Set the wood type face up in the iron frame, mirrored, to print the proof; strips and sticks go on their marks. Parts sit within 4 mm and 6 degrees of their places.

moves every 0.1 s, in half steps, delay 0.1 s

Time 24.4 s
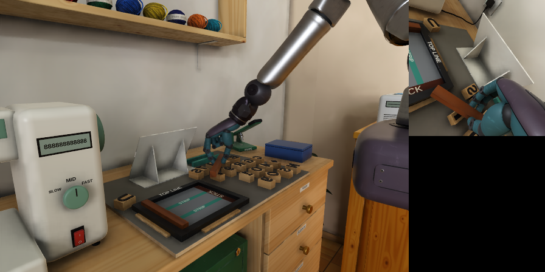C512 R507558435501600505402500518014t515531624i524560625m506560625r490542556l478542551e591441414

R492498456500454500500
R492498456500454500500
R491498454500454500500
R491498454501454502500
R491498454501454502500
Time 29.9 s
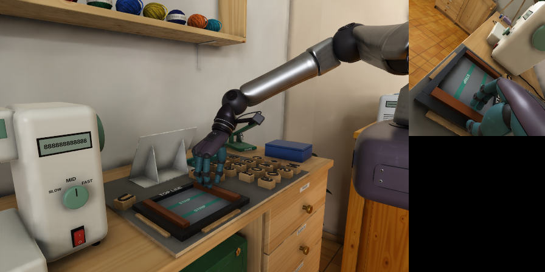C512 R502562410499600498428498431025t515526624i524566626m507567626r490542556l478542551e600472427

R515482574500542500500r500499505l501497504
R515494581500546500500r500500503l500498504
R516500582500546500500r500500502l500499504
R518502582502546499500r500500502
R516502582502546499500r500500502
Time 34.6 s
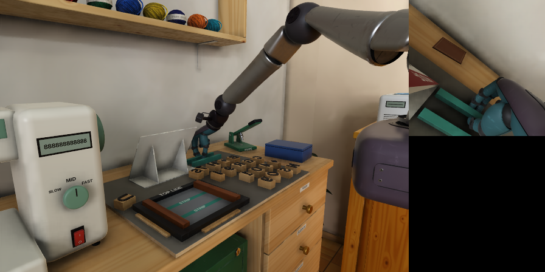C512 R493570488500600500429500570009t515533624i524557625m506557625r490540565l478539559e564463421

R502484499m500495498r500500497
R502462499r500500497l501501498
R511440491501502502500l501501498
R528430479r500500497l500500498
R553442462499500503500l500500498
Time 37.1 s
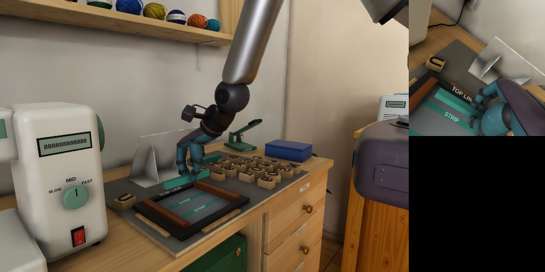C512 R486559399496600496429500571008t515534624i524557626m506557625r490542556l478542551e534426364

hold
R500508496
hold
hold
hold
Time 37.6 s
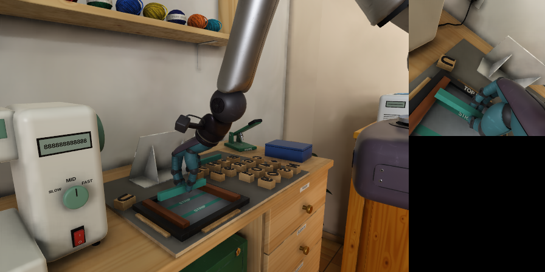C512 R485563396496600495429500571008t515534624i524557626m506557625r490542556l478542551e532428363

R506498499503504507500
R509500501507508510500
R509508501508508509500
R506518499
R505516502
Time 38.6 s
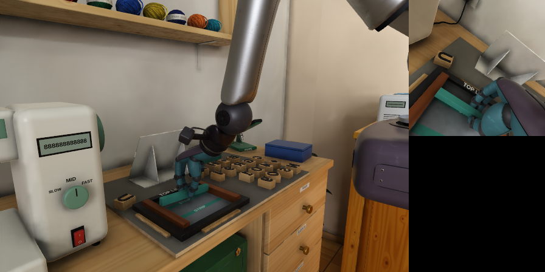C512 R486567397493600502432494573008t515534624i524557626m506557625r490542556l478542551e527433362

R501512497507500495500t502510497i498493497r499501500
hold
R503500501
hold
hold
hold
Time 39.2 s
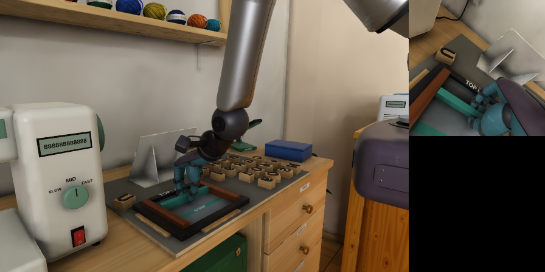C512 R486569397495600505432493573008t515534624i523556625m506557625r490543556l478542550e524435359

hold
R504500500
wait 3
Rt501508498i499495499m500496498
R502496499t500503499i500498499m500499499
Rt500499500i500501500m500501500
Rt500497500i500503500m500503500
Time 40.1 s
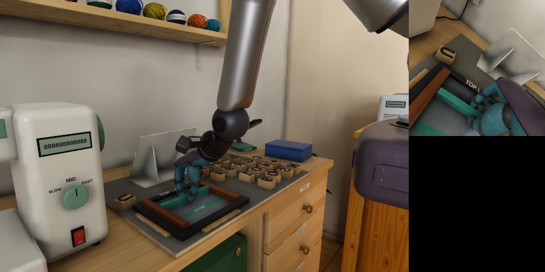C512 R486569397495600505432493573009t515533624i524557625m507558625r490543556l478542550e524434359

R503498501t500496500i500505500m500505500
hold
Rt500499500i500504500m500504500r500499502l500499503
Ri500503500r500498506
R502486499t500498500i500504500m500504500r500500505l501498506
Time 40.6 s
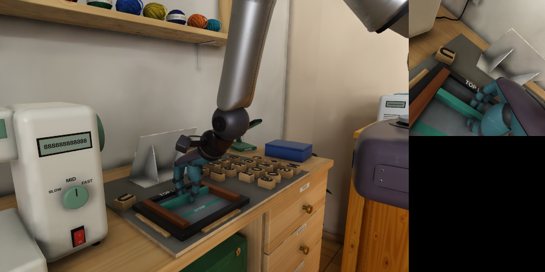C512 R486569397495600505432493573019t515529624i524563625m507564625r490542557l478541552e524434359

R502462499r500500503l501499503
R510444518i500502500r500500502
R524442546499500498500i500501500r500500502l500500502
R539456581t501499500r500500502
R549478603497500499500r500500502
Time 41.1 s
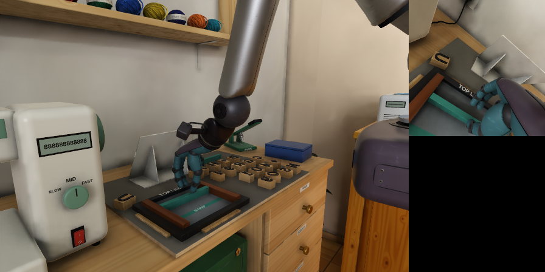C512 R489560403496600505432494573024t515528624i524566625m507567625r490542563l478539557e532427361

R552492615497498499500l500500502
R554500620r500499501
R556502620r500499501l501500501
R556502620
R554502620499498498500r500500501
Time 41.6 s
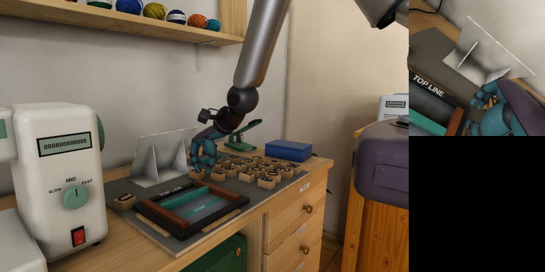C512 R500560429496600503431495572025t515527624i524566625m507567625r490540565l479539559e545428384

R551502624r500500501
R541500626497498499500
R525498629
R507496628497500499500
R488494629499498498500
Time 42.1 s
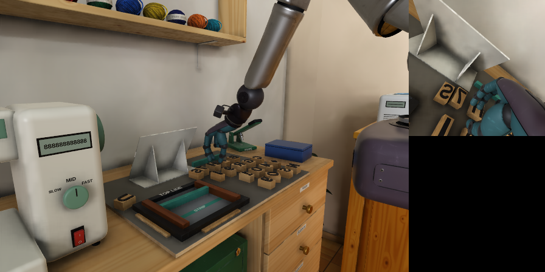C512 R507560453498600502430497572025t515527624i524566625m507567625r490540566l479539559e563434404

R475494624498498496500
R469498620
R474512596
R483532562500500500500
R491536530
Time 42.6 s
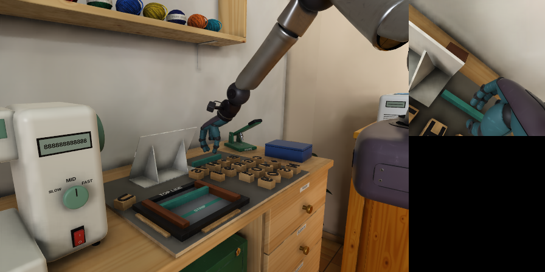C512 R502561478500600500430500571025t515527624i524567625m507567625r490540566l479539559e569449417

R498526510
hold
hold
hold
hold
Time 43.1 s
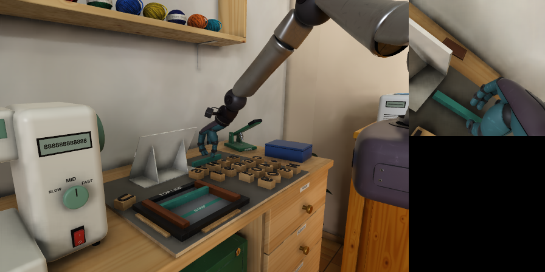C512 R501565481500600500429500571025t515527624i524566625m507567625r490540566l479539559e568452418

hold
R499498498
hold
R499496498
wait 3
R501510497
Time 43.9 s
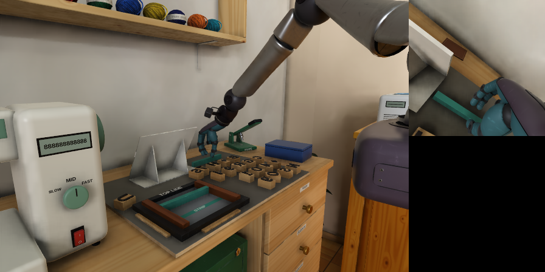C512 R501565481500600500429500571025t515527624i524566625m507567625r490540566l479539559e568452418

R501520497500498500500
R500528496
R499526498
R499516498
hold
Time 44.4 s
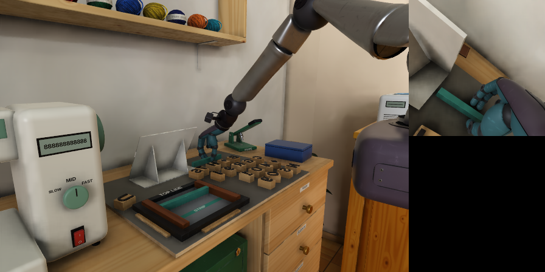C512 R501570480500600500429500570025t515527624i524566625m507567625r490540566l479539559e567455419

R501502497
hold
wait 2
Rt500504500i500495500m500496500
hold
Rt500504500i500495500m500496500
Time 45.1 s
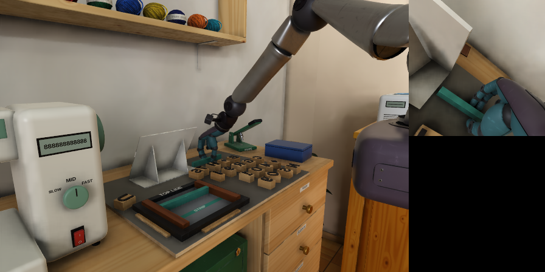C512 R501570480500600500429500570019t515530624i524563625m507564625r490540566l479539559e567456419

Rt500503500i500495500m500496500
Rt500503500i500495500m500496500
Rt500503500i500494500m500496500
Rt499504500i500494499m500496500
Rt499499500i500499499m500496500
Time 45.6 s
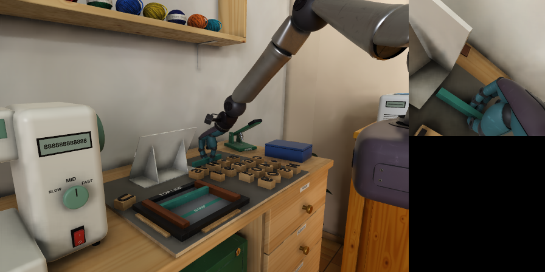C512 R501570480500600500429500570010t515533625i524557626m507558625r490540566l479539559e567456419

Rt500499500m500495500
Rt500504499i499497500m499500500
Rt501510498i499495499m499499499r500500499l500500499
Rt501514496i499494498m499497498r500500497l500500497
R502486499t501514496i499493497m500495497
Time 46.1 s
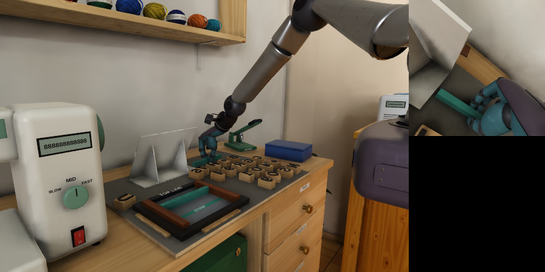C512 R501570480500600500429500570008t515533624i524556626m506557625r490540565l479540558e567455419

R502462499t501512496r500500497l501500497
R503440488i498493498r500500497
R507430465l501501498
R513442434498500501500r500500497l500500498
R520466404
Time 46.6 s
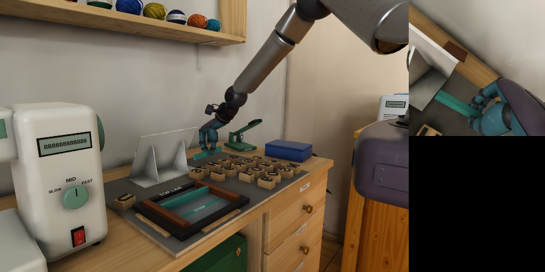C512 R501560475499600500429499570007t515534624i524556626m506557625r490540560l479540554e569446414

R525488385496500502500r500501497l500500498
R524500374
R525502372497500503500
R523502371r500501498l500501499
R519502372
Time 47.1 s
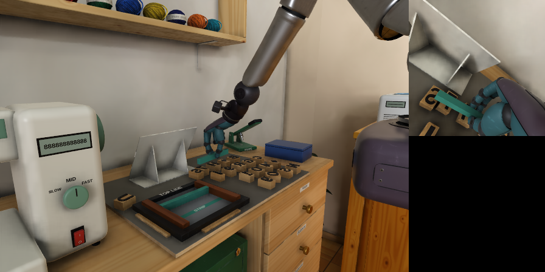C512 R506559449498600499429499570007t515534624i524556626m506557625r490541557l479540552e563432402

R508502372498500501500
R498500373496500502500m500496498r500501499l500501499
R485498374
R476496373
R472494373498500501500
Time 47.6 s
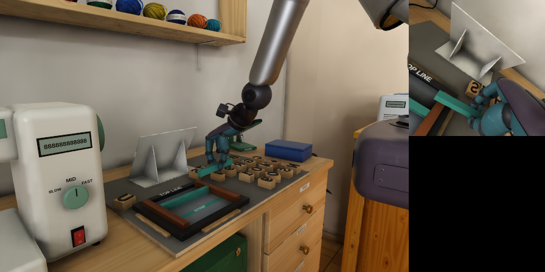C512 R504559419496600497429500570007t515534624i524556626m507557625r490543556l478542551e551425386

R470494374
R470494376496500502500
R469496378
R472498384
R478508403498500501500
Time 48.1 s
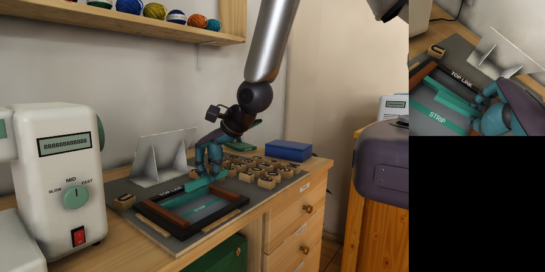C512 R498558395496600495429500571007t515534624i524556626m507557625r490543556l478542551e541422366

R484522433
R493528464
R498520486
hold
hold
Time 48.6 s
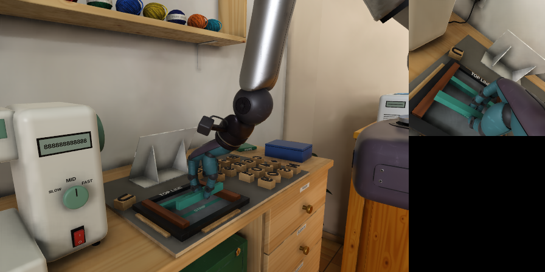C512 R496562386495600495429500571007t515534624i524556626m507557625r490543556l478542551e535425361

hold
Rt502511497i498492497m499495498
hold
R503500501501500502500
hold
hold
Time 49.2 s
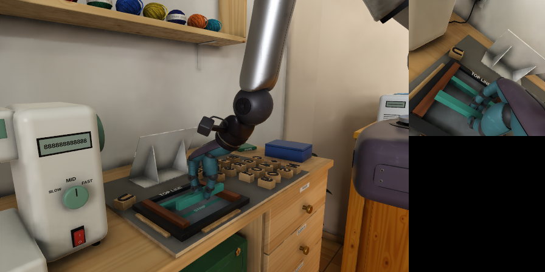C512 R496562386495600495429500571008t515533624i523555626m506557625r490543556l478542551e535425362

R503498501
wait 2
R503498501502506506500
R503500501502512510500
R502510499
R502518499
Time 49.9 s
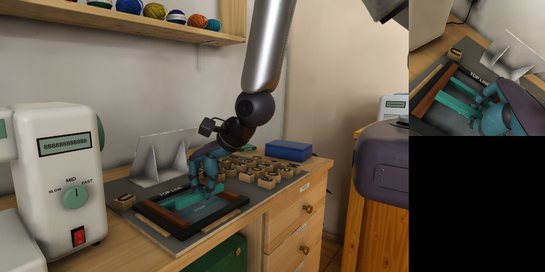C512 R496563386491600496432497573008t515533624i523555626m506557625r490543556l478542551e534426362

R505516502501502502500
R507510506
R506510504504500498500
R504514500507500495500
R501518497508500492500
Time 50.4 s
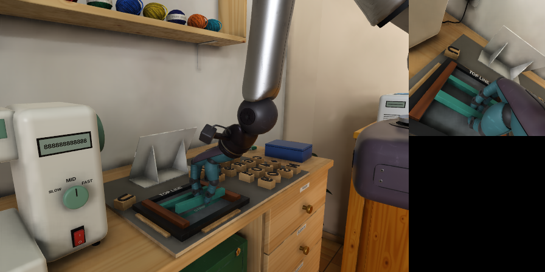C512 R496566387491600498433496574008t515533624i523555626m506557625r490543556l478542551e530429362

R499518498508500492500e472520464
R502514499e479516472
R502506499504500498500e488510483
Re498504494
hold
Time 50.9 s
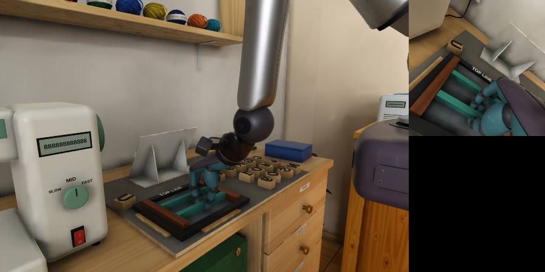C512 R496569387495600502433495574008t515533624i523555626m506557625r490543556l478542551e526432357

Rm500497499
hold
Rt501506498i499496498m500498499
Rt500499500i500499500m500499500
Rt500498500i500502500m500502500
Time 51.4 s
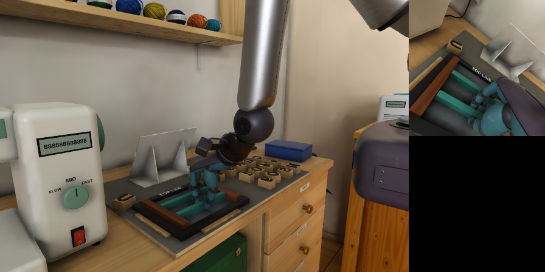C512 R496569387495600502433495574008t515533624i523556626m506557625r490543556l478542551e527432357

Rt500496500i500504500m500504500
Rt500495500i500509500m500506500r500499502l500499501
Rt500497500m500505500r500497503l501497503
Rt501500500i500504500r500498506l500499504
Rr500499504l500499503
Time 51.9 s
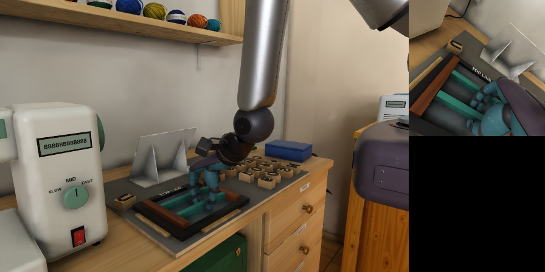C512 R496569387495600502433495574021t514528624i523564626m506563625r490540558l478540553e527432357

R503494501t500496500i500505500m500506500r500500503l501499505
R503474503t500496500r500500502l501499504
R508454509r500500502l501500504
R519448535499500498500r500500502l500500502
R533456566r500500502
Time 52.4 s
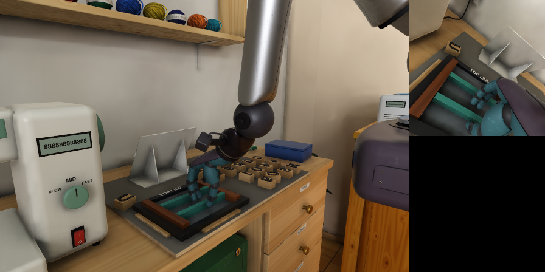C512 R496564388495600502433495574030t515525624i523569626m506569625r490540564l479539559e532427357

R543474595499498498500r500500502
R550488607499498498500
R552496611499498498500
R554498612499498498500
R555498613499496498500
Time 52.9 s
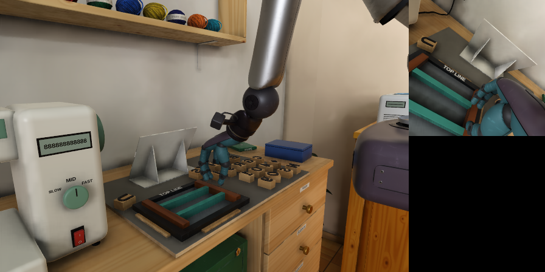C512 R505560408496600502432496573030t515524624i523570626m506570625r490540566l479539560e543424374

R555498613
R555498613499498498500
R555498613498498496500
R553498614
R553498612499498498500
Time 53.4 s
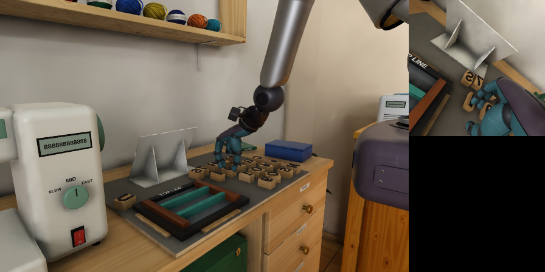C512 R517560433498600500431499572030t515524624i523570626m506570625r490540566l479539560e559426393

R553500608499498498500
R550502601
R538512579
R526522554500498500500
R514520527
